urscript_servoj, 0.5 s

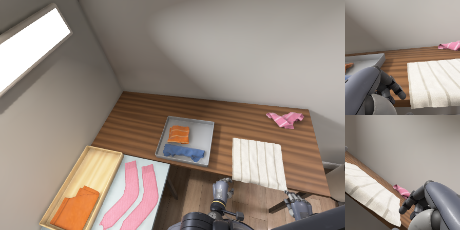R joints -15 55 -61 129 -81 -60 104, 331 -158 22, 70 12 -71, 70 12 71, 14, tips 15 26 124, 15 68 126, 6 43 74, -10 40 66, -21 39 60. L joints -25 41 -44 139 -50 -49 102, 331 97 45, 46 -47 -75, -89 -27 -37, 14, tips 15 -27 124, 15 -67 125, 6 -44 74, -10 -41 66, -21 -39 59. Torso joints 671. Base. Camera 54 213 972, 58 24 -78, 21 -97 -14
servoj([-0.2617, 0.9541, -1.0655, 2.2574, -1.4074, -1.0496, 1.8124]) # right
rq_move(217) # right
set_thumb([0.015, 0.026, 0.124]) # right
set_index([0.015, 0.068, 0.126]) # right
set_middle([0.006, 0.043, 0.074]) # right
set_ring([-0.010, 0.040, 0.066]) # right
set_little([-0.021, 0.039, 0.060]) # right
servoj([-0.4313, 0.7159, -0.7612, 2.4205, -0.8639, -0.8605, 1.7740]) # left
rq_move(219) # left
set_thumb([0.015, -0.027, 0.124]) # left
set_index([0.015, -0.067, 0.125]) # left
set_middle([0.006, -0.044, 0.074]) # left
set_ring([-0.010, -0.041, 0.066]) # left
set_little([-0.021, -0.039, 0.059]) # left
set_torso([0.671])
set_base([0.000, 0.000, 0.0000])

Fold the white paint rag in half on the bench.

servoj([-0.2663, 0.9494, -1.0658, 2.2578, -1.4095, -1.0588, 1.8091]) # right
set_index([0.015, 0.068, 0.125]) # right
servoj([-0.4281, 0.6707, -0.8304, 2.3365, -1.1586, -0.8291, 1.6473]) # left
rq_move(218) # left
set_thumb([0.015, -0.026, 0.124]) # left
set_ring([-0.010, -0.041, 0.065]) # left
set_base([0.000, 0.000, -0.0002])
